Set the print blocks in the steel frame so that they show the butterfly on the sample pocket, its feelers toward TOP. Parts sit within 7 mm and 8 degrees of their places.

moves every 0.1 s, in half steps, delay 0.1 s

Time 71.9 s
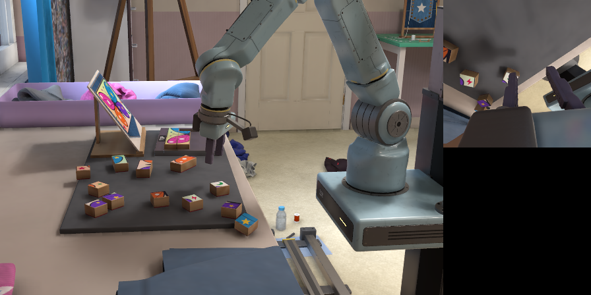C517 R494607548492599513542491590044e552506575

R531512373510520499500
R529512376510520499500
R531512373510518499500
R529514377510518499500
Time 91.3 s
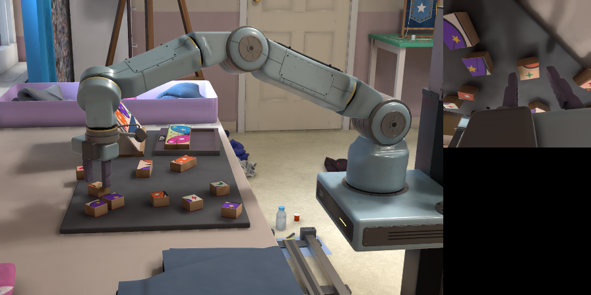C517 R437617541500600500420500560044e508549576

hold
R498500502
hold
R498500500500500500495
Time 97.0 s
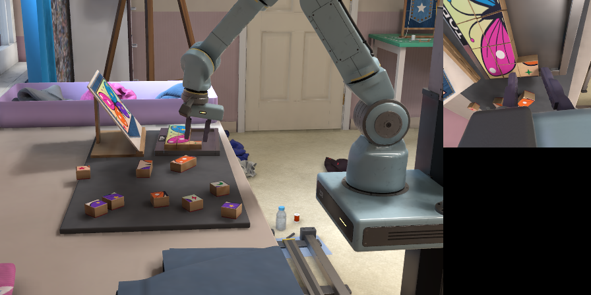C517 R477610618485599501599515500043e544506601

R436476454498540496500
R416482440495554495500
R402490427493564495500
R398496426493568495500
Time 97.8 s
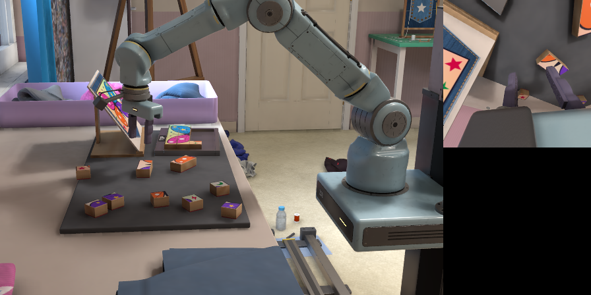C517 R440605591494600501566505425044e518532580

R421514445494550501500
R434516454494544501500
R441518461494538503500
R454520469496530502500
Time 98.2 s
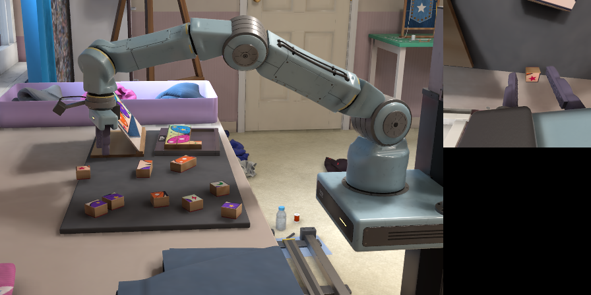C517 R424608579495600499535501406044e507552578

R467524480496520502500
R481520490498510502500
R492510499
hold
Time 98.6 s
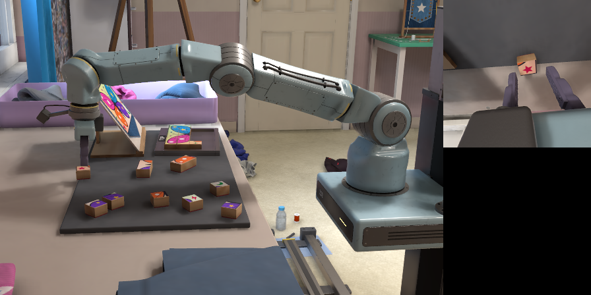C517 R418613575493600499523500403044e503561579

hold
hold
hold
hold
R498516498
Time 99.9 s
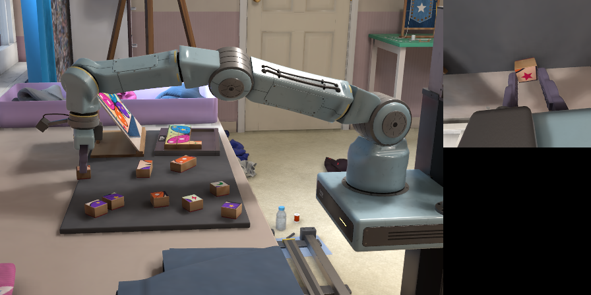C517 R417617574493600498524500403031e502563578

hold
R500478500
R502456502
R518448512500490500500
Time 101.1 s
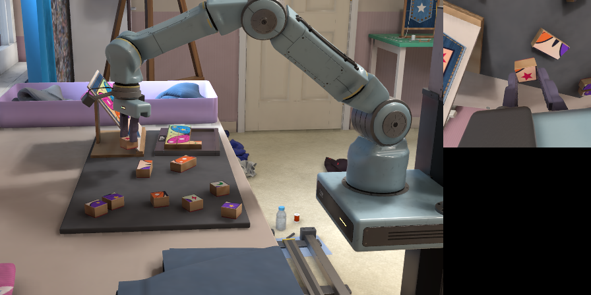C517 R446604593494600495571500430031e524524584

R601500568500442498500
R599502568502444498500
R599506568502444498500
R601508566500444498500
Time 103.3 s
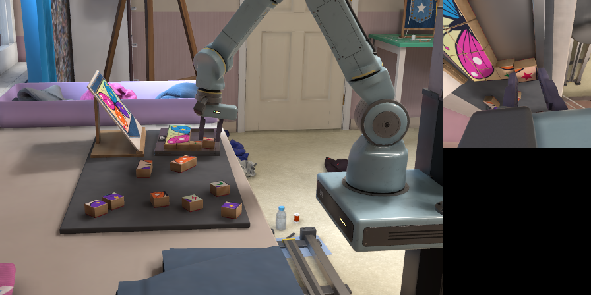C517 R487614619485599492599515501031e547504606

hold
hold
R498500498500500500510
R494500499500500500505
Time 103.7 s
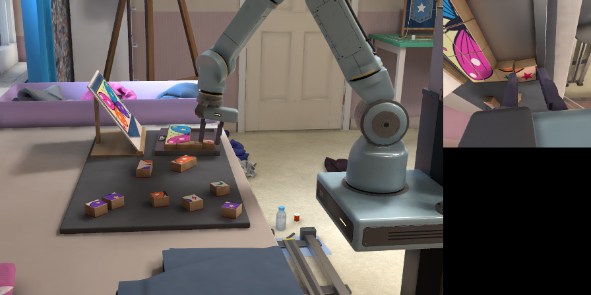C517 R486615619485598492599516501031e547505606

hold
hold
hold
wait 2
R500484500
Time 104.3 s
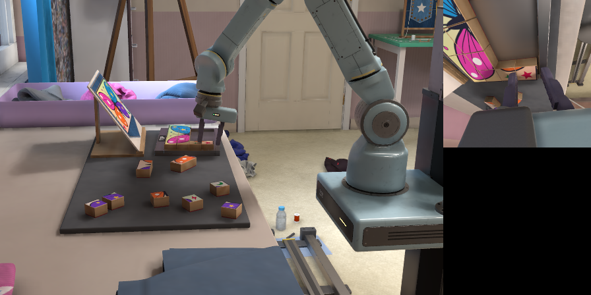C517 R486615619485598492599516501036e547505606

R498468496500502500508
R489464479501512496500
R479468458503524492500
R463480432505540489500
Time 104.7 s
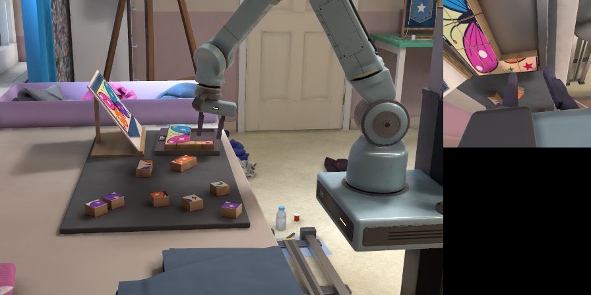C517 R484608616486599493599513495044e549503601

R455494415504552485500
R452510407504552483500
R457522413502550486500e452540437
R468528435501538490500
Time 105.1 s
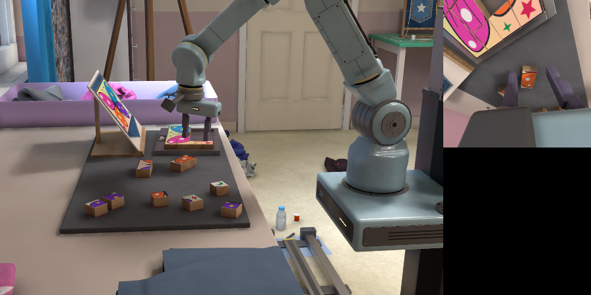C517 R475608598496600500592504460044e540510586

R481530462499524494500
R492520485
R497510494
hold
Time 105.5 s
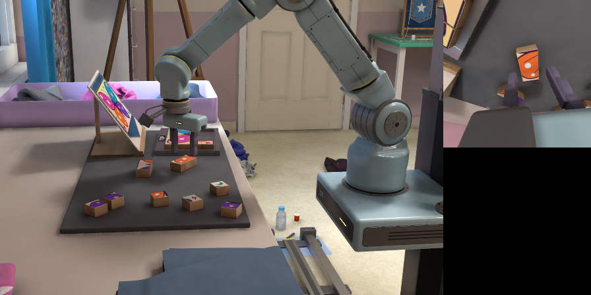C517 R471613590500600500585500447044e536514582

hold
hold
hold
hold
R502514500500502500500
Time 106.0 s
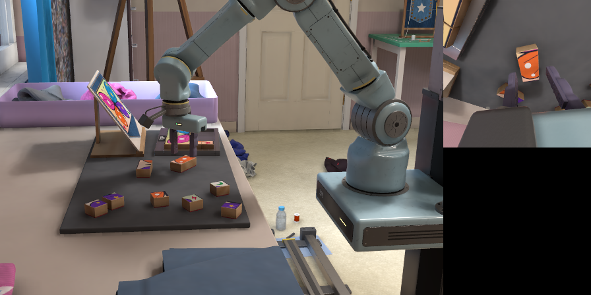C517 R471613590500600500585500447044e536514582

R504526498
R503522496
R502508498500500500485
R502502500
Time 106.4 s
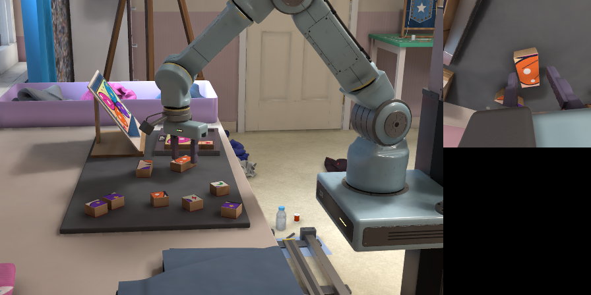C517 R472617590500600500584500446044e535515581

R502500500
hold
R500500500500500500495
hold
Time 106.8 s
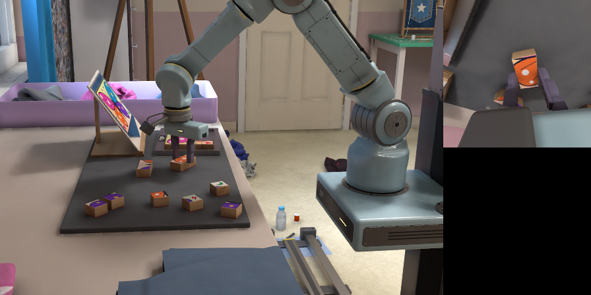C517 R472617590500600500584500446031e535515581

hold
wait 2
R500478500
R500456500500498500500
R503446508500484500500
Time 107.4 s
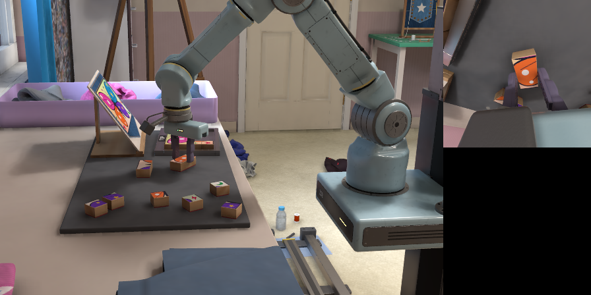C517 R472614590500600500584500446031e537513582

R508454519500466500500
R512468533500444500500
R517484540500426500500
R518496546500416500500
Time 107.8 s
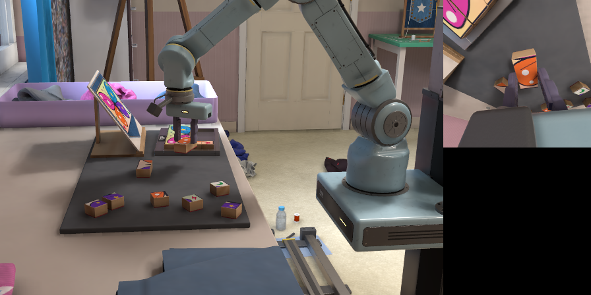C517 R474605595500600500597500476031e542509589

R520496550500412500500
R521498552500410500500
R521500552500406500500
R520504550502408500500
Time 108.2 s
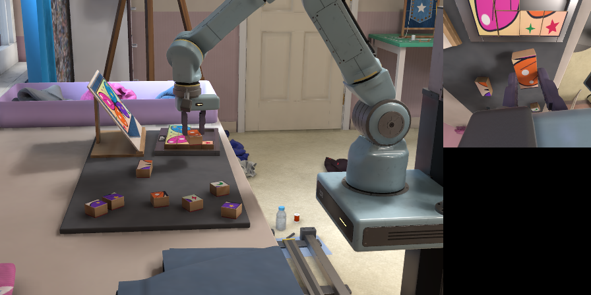C517 R478605606499600499591501541031e544506600

R520504548502410500500
R520506550500408500500
R520506550500410500500
R518508544500418500500
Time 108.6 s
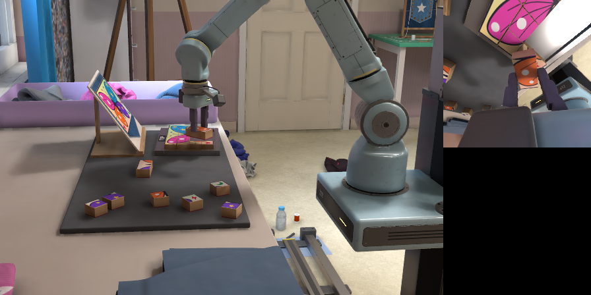C517 R483606617500600499544501590031e547505609

R515508536500432500500
R511512527500452500500
R508512515500472500500
R503508506
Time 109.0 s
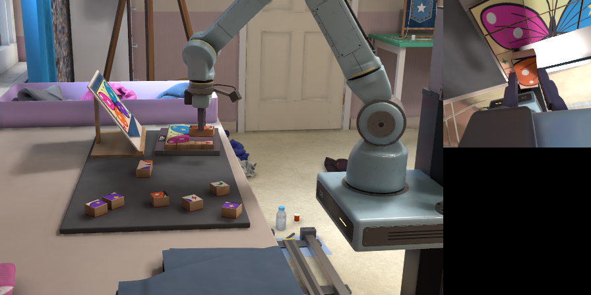C517 R486608624500600499501501600031e547505615

R500506502
R500502500502500500500
hold
R500500500500500500500
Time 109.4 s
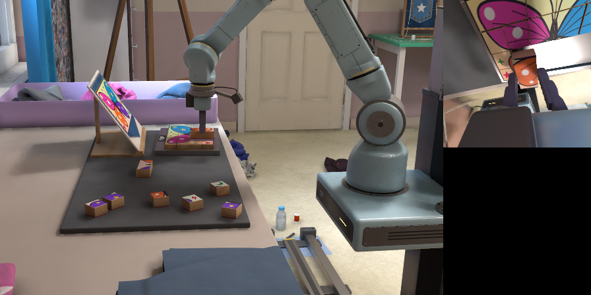C517 R486609624500600500498500600031e547505614

hold
hold
hold
R500508500492500501500
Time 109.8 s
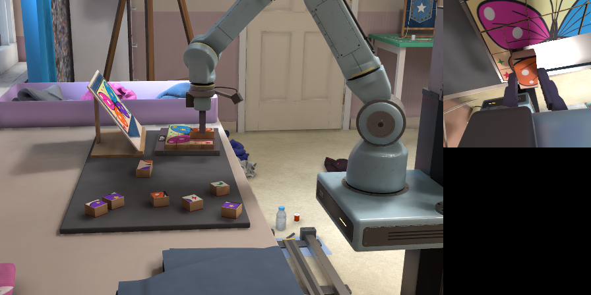C517 R486609624500600500498500600031e547505615

R500516500486500504500
R500518502482500502500
R500516500480500500500
R498516500484500500500
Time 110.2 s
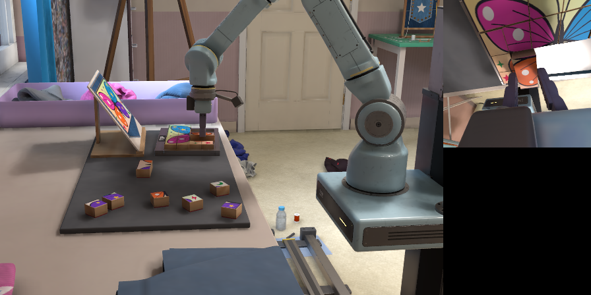C517 R486613624499599487498513599031e546507621

R498514498
R500508498498500500500
hold
hold
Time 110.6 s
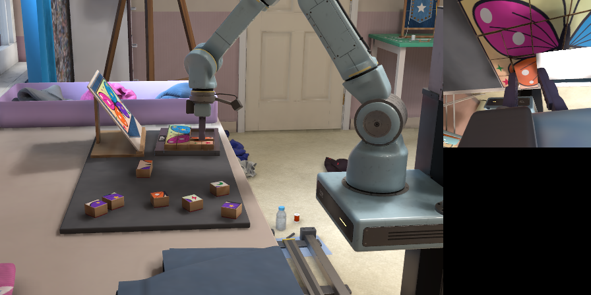C517 R486615624499599484498516599031e545508623

R501502496498500500510
R501502494498500500505
hold
hold
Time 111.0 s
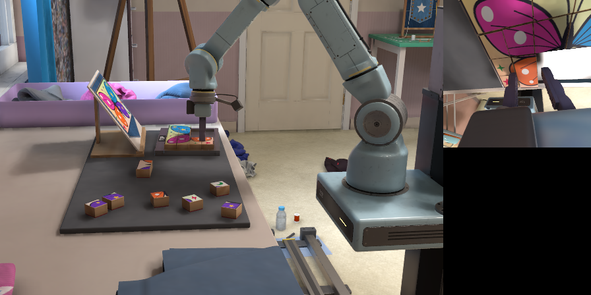C517 R486615623499599483497517599036e545508623

hold
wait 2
R500484498
R499468494500500500508
R497462478502498500500
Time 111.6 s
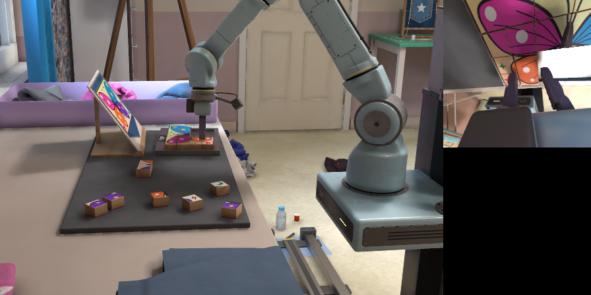C517 R486611622499599483498517599038e546507622

R493466457504496500500
R487474425504492500500
R482482400504490500500
R480492386506490499500
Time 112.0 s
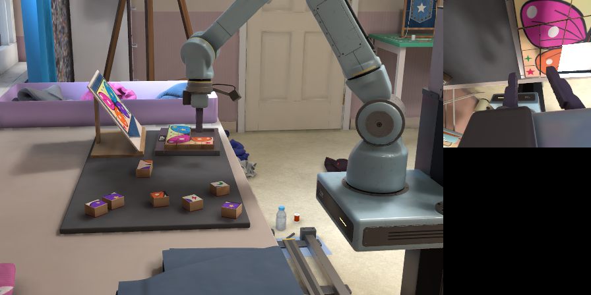C517 R483606608500599486492514599044e547505613

R479494380506490499500
R479498378506488499500
R479500376506488501500
R479504378504488501500
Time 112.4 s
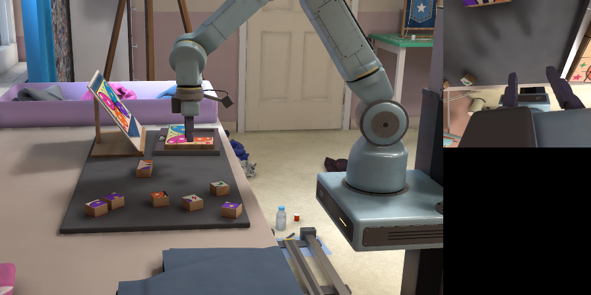C517 R478605581501600491484509598044e543507601

R478508374504488501500
R477510376506488501500
R479510376506488501500
R479514376506488501500
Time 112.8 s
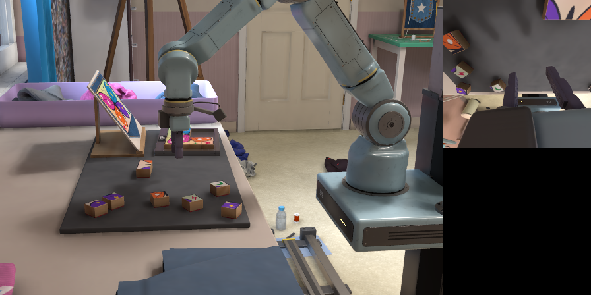C517 R474607554501600495475505597044e536513587

R479516378506488501500
R481516392504490501500
R485516409502492502500
R488518437502494502500
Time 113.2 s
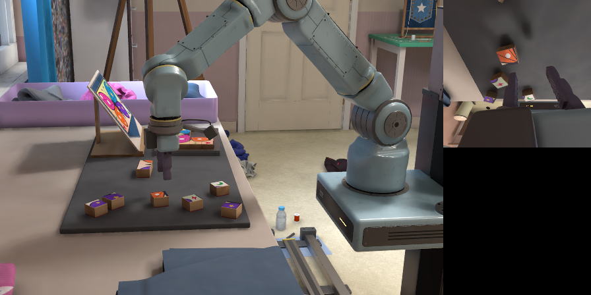C517 R469610531500600499468501595044e530523572

R494518465
R496512486
R497508494
hold
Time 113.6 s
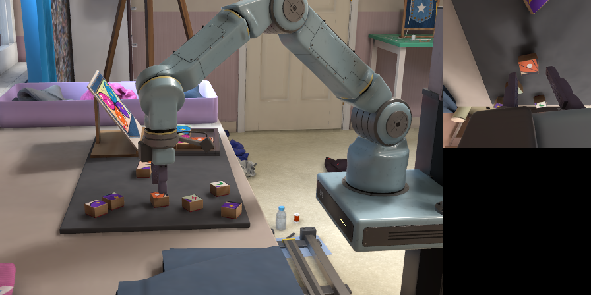C517 R468613526500600500466500594044e528526568

hold
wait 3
R500514504
R501528506
R501522506
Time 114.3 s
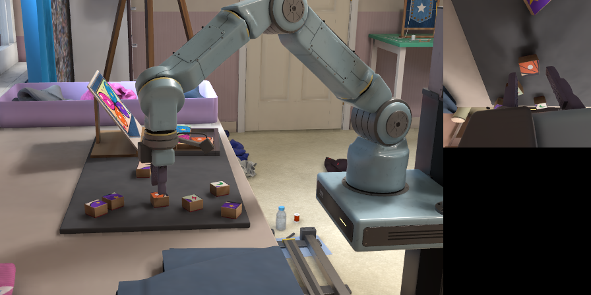C517 R468615526500600500467500594044e527527568

R500508504500500500485
hold
R498502502
hold
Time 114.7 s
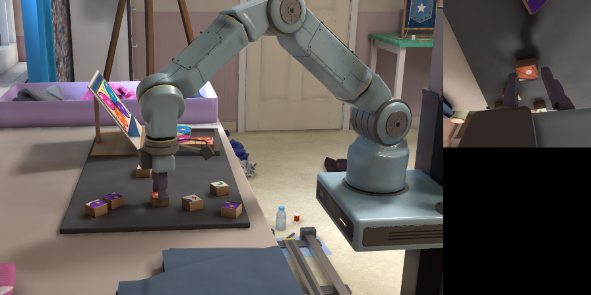C517 R468617527500600500467500594032e527527568

R498500502500500500495
hold
R500500500
R500498500
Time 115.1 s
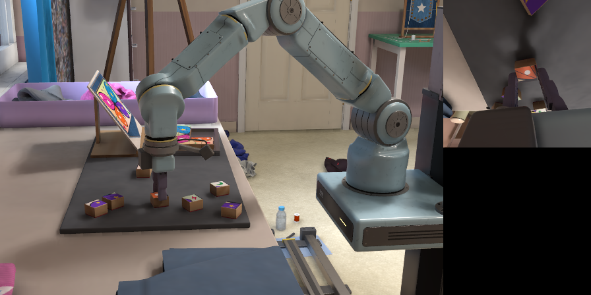C517 R468617527500600500467500594031e527527569

R500478500
R500458504
R505450522500494500500
R507454543502484500500e515468540
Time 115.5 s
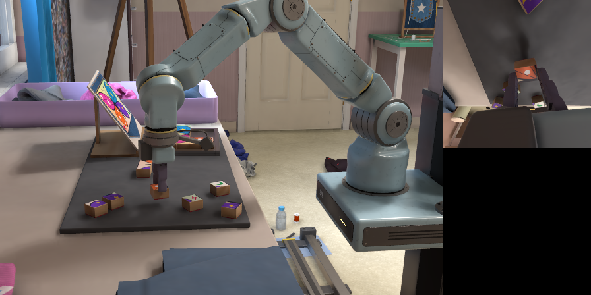C517 R469610529500600500465500594031e529524571

R511466573500476500500
R516478597500468498500
R518486613500464498500
R519490619500460500500
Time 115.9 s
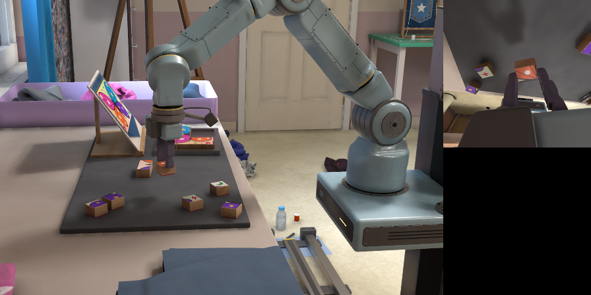C517 R472604548500600500445500584031e533515585

R519494623500460500500
R521496622500460500500
R519498625500460500500
R519498621500460500500
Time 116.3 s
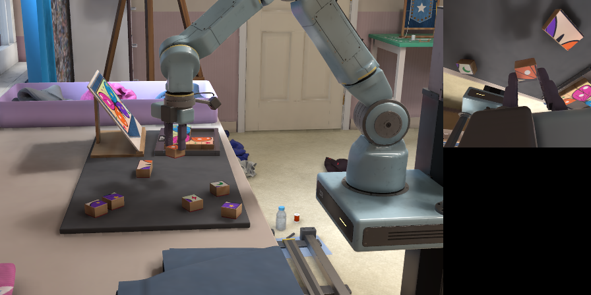C517 R476603575500600499423500563031e540509601

R519502623502458500500
R519504621502460500500
R519506621500460500500
R519506623500460500500
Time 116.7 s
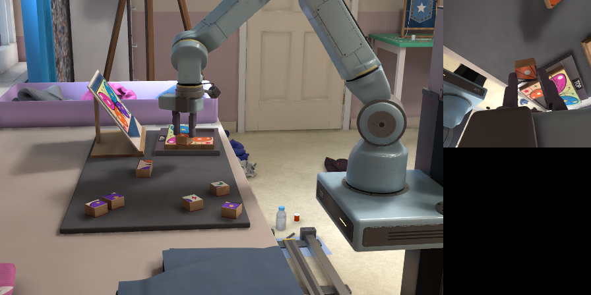C517 R480604601500600500407500537031e545506614

R521508620500460500500
R519510619500460500500
R517512609500464500500
R515512591500470500500
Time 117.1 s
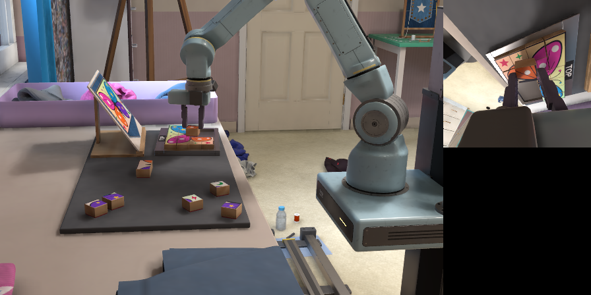C517 R485606627500600499400500509031e550506626

R510514561500480500500
R505514538500488500500
R502510516502494500500
R500506504
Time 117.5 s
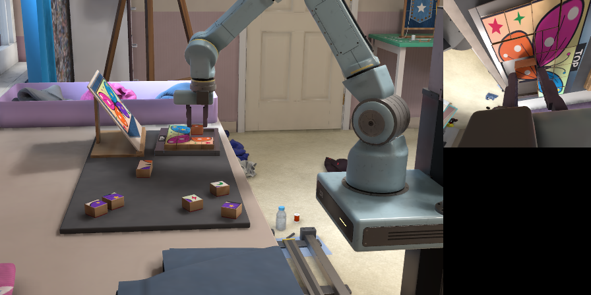C517 R486609636500600500400500498031e550508631

R500504498
hold
hold
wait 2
R500508500499500504500
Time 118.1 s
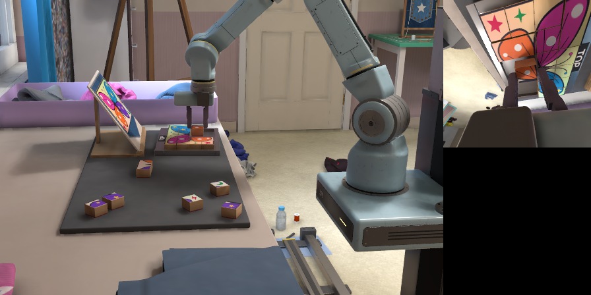C517 R486610636500600500400500498031e550508631

R498516500497498510500
R498520500498498516500
R500520498500500518500
R500518498499500512500
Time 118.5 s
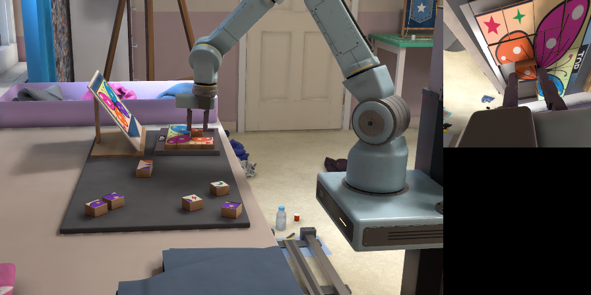C517 R486613636492600499400492497031e551508633

R498516498499500508500
R498510498
hold
hold
